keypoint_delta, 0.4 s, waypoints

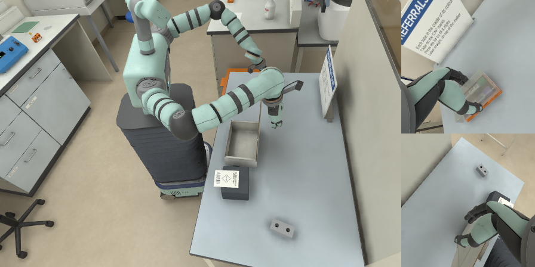R 190 676 583, 38 72 58, -23 68 -70, 40, tips 12 13 105, 18 65 106, 3 66 105. L 228 928 1047, -12 99 4, -96 -13 26, 52, tips 13 -10 105, 18 -74 105, 4 -75 105. Base. Camera 1762, -12 78 61, 99 16 0

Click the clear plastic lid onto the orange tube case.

R500500500501497503498503497t500499500i500500500m500500500 L483503505536509489509494496t502471493i499521498m500511499 B500500500
